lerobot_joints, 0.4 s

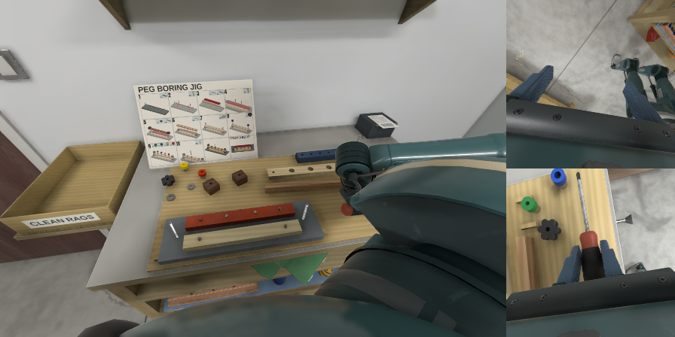R joints 75 107 -100 140 -121 100 -28, 176 -482 79, -23 -48 -85, -91 43 0, 30. L joints 47 114 -32 108 111 -101 4, 271 514 289, 0 0 -100, 0 -100 0, 110. Torso joints 427. Base. Head -36 42. Camera 97 -49 502, 60 -44 -67, -59 -81 0
{"right_j1.pos": 75.4, "right_j2.pos": 106.6, "right_j3.pos": -100.2, "right_j4.pos": 139.9, "right_j5.pos": -121.3, "right_j6.pos": 99.6, "right_j7.pos": -28.0, "right_grip.pos": 27, "left_j1.pos": 47.3, "left_j2.pos": 113.6, "left_j3.pos": -32.3, "left_j4.pos": 107.7, "left_j5.pos": 110.7, "left_j6.pos": -101.1, "left_j7.pos": 4.4, "left_grip.pos": 100, "t1.pos": 427.2, "forward.pos": 0.0, "left.pos": 0.0, "turn_left.pos": 0.0, "pan.pos": -35.9, "tilt.pos": 41.9}

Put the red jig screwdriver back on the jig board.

{"right_j1.pos": 69.1, "right_j2.pos": 102.1, "right_j3.pos": -106.9, "right_j4.pos": 136.8, "right_j5.pos": -129.2, "right_j6.pos": 94.5, "right_j7.pos": -20.5, "right_grip.pos": 0, "left_j1.pos": 47.3, "left_j2.pos": 113.6, "left_j3.pos": -32.4, "left_j4.pos": 107.7, "left_j5.pos": 110.7, "left_j6.pos": -101.1, "left_j7.pos": 4.4, "left_grip.pos": 100, "t1.pos": 427.3, "forward.pos": -0.2, "left.pos": -0.1, "turn_left.pos": 0.0, "pan.pos": -35.8, "tilt.pos": 41.9}
